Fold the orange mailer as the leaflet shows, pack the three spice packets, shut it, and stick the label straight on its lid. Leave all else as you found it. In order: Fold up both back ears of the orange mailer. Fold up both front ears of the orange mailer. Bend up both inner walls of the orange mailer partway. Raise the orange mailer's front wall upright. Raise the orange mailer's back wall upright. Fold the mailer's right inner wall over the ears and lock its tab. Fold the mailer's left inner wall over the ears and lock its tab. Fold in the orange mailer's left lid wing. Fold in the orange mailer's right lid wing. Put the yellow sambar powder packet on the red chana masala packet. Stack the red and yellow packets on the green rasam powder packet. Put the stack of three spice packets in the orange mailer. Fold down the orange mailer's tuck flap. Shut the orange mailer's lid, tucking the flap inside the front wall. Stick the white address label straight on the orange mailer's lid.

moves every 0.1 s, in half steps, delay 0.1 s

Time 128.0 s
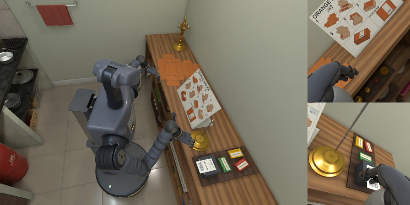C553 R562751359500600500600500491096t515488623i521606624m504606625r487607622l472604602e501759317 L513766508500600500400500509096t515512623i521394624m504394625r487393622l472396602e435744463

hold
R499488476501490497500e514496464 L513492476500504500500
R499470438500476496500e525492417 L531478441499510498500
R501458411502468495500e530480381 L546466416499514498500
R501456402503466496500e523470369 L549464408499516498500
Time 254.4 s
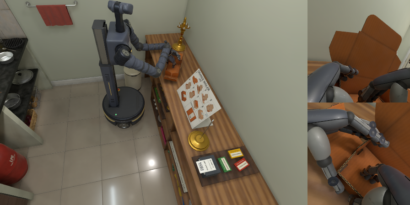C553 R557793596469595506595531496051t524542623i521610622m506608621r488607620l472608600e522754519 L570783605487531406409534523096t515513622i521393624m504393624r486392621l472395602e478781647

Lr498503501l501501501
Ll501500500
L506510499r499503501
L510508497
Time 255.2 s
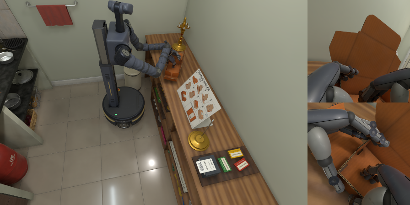C553 R557793596469595506595531496051t524542623i521610622m506607621r488606620l472608600e522754519 L571783605487531406409534523096t515514622i521393624m504393624r488393621l473396602e478781647

Lt501495502l499498499
Lt502486504
Lt503480505
Rt500504499 Lt503477505
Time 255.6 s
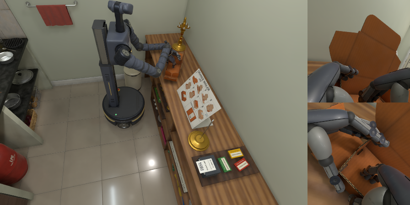C553 R558793596469595506595531496050t524544623i521610622m506608621r488607620l472608600e522754519 L571783605487531406409534524096t516509624i521393624m504393624r488391621l472394601e478781647

Rt500503500 Lt503481504
Lt502488502
Rt499503500m499503501r500501500 Lt501497500
Rm499502501r500499500
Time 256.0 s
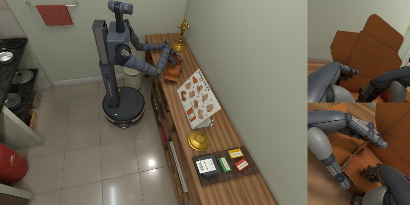C553 R558793596469595506595531495048t524546623i521610622m505610620r487609620l472608600e522754519 L571783605487531406409534524090t517498627i521393624m504393624r488391621l472394601e478781647

Lt499510498
Lt498517495
Rt500502499 Lt497519494
Lt498510496
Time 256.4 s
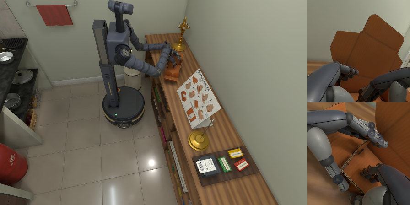C553 R558793596469595506595531495049t523546623i521610622m505610620r487608620l472608600e522754519 L571783604487531406409534523096t516511623i521393624m504393624r488392622l472394601e478781647

Rm500501501 Lt499501500
Rt500504499 Lt501494502
Rm500500502 L506506499t501491503
L508506498
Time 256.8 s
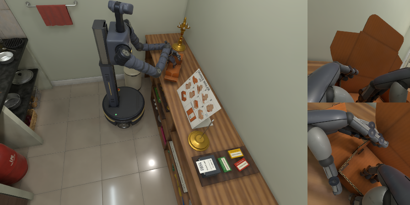C553 R558793596469595506595531495050t524545624i521610622m505610620r487608620l472608600e522754519 L571783604487531406409533523096t515514622i521393624m504393624r488392622l472394601e479781647

L508506498t500496501
Lt499501500
hold
hold
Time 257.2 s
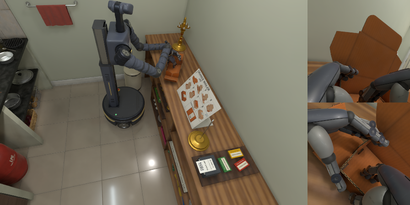C553 R558793596469595507595531495048t524546623i521610622m505610620r487608620l472608600e522754519 L572783604487531406409534523096t516512623i521393624m504393624r488392622l472394601e479781647

Lt501499500
Rt498482504m500500501 Lt501498500
Rt498473504
Rt498476503 Lt500498500
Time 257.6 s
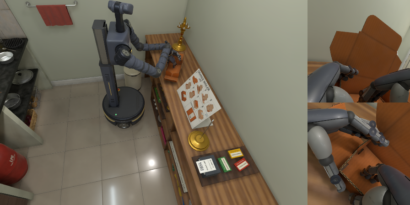C553 R558793596469595507595531495056t523539626i521610622m506609620r487608620l472608600e522754519 L572783604487531406409534523096t516512623i521393624m504393624r488392622l472394601e479781647

Rt498480500m500501500
Rt498482498 Lt499498500
Rt498489499 Lt499499500
hold
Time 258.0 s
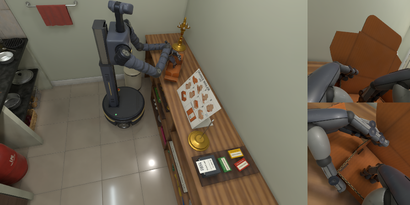C553 R558793596469595506595531495083t520512627i521610622m506609620r487608620l472608600e522754519 L572783604487531406409534523096t517511623i521393624m504393624r488392622l472394601e479781647

Rt499500500 Lt499500500
Rt500501500
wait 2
R499512498
R499508498
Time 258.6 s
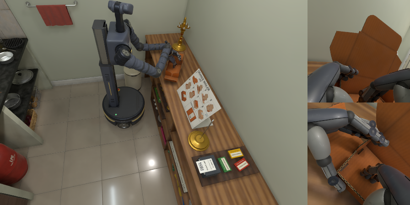C553 R558793596469595506595531495085t520510626i521610622m506609620r487608620l472608600e522754519 L572783604487531406409534523096t516512622i521393624m504393624r488392622l472394601e479781647

R499502498i500499500
R498498496
R499492498
R500486500i500501500
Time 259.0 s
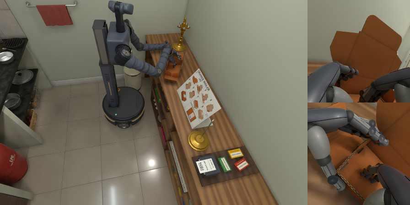C553 R558792595467594506594534495085t520510626i521609622m506610620r487608620l472608600e522754519 L572783604487531406409534523096t517512622i521393624m504393624r488392622l472394601e479781647

R501474502t500505500m500499500e511484499
R500462500t500508499e514478498
R502452499t500509499e522464494
R502450499t500507499e525452492
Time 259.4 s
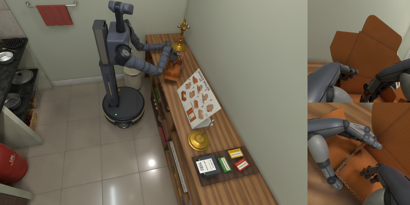C553 R558784595466594507594534495078t520517626i521610622m506610620r487608620l472608600e525749518 L572783604487531406409534523096t517512622i521393624m504393624r488392622l472394601e479781647

R502468499t500504499e519464493
R502490499
hold
Rt500501500
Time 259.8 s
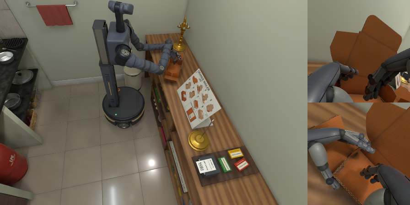C553 R558780595466594507594534495074t520521625i521610622m506609620r487608620l472608600e528744517 L572783604487531406409534523096t517512622i521393624m504393624r488392622l472394601e479781647

hold
hold
hold
R503502501
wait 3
R494472483t495495499i500491503m498500504r500496502l500491505e513476476
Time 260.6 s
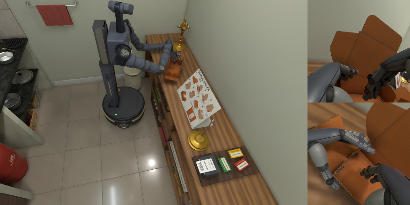C553 R558780595466594507594534495073t520522625i521610622m506609620r487608620l472608600e528744518 L572783604487531406409534523096t517512622i521393624m504393624r488392622l472394601e479781647

R486446462i500487503m498496505r500492502l500488507e524452453
R483448442i500489503m499494505r500489501l500490505e524446435
R480464430500502500500i500492501m500490502r500487500e517450421
R482476422500504496500i500488500m500490501r500488500l501494503e510452411
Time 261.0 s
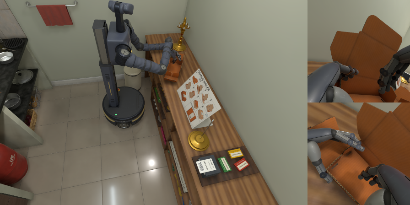C553 R555770584467594507594533495068t515517624i521597625m504604625r487596621l473595607e532734504 L572783604487531406409534523096t517512622i521393624m504393624r488392622l472394601e479781647

R485484418502506490500i500488500m500488500r500487500l500489502e500466411
R491490416504510485500i500488500m500488500r500487500l500488502e488486410
R493494417504512480500i500488500m500488500r500489500l500493501
R496496418503514479500i500495500m500488500r500495500l500495500
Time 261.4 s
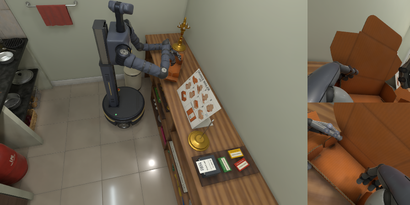C553 R553768569477597511596524490056t515517624i521584625m504591625r487582621l473583609e530730485 L572783604487531406409534523096t517512622i521393624m504393624r488392622l472394601e479781647

R496496418503516479500i500495500m500488500r500497500
R498496417503514479500t500504500m500501500
R498500417505514478500t501516498i500491499m500500499l500499500
R499508419507512481500t500502500i500498500m500498500e448498416
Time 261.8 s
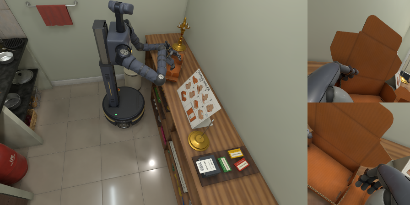C553 R552767549497599516597506478043t515521624i521576625m504583625r487578621l473580609e522731467 L572783604487531406409534523096t517512622i521393624m504393624r488392622l472394601e479781647

R499516420506508486500t501510498i500493499m500491499e440502418
R500526422509506491500t499491501i500504500m500495500e428514419
R501536424511502495500i500503500m500498500e419510419
R502544426513500496500e413500424
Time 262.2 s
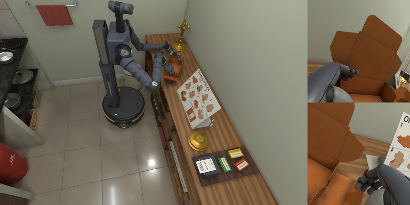C553 R552772532506597523597500474040t515521624i521575625m504576625r487578621l473580609e507733449 L572783604487531406409534523096t517512622i521393624m504393624r488392622l472394601e479781647

R501548433513500496500e417490433
R498556450513500496500
R497564470513500496500
R495560489512502497500
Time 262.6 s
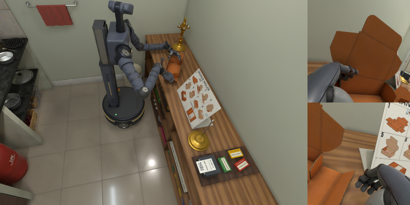C553 R552782522508595531597500474044t514517624i521576625m504576625r487578621l473580609e491732438 L572783604487531406409534523096t516512622i521393624m504393624r488392622l472394601e479781647

R496548500508502498500
R497528504504500500500
hold
R501502502
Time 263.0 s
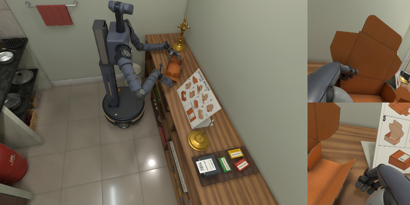C553 R551790522509593536597500474044t514517624i521576625m504576625r487578621l473580609e489735438 L572783604487531406409534523096t516512622i521393624m504393624r488392622l472394601e479781647

hold
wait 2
Lt501483503
Lt502480504
Lt502478504
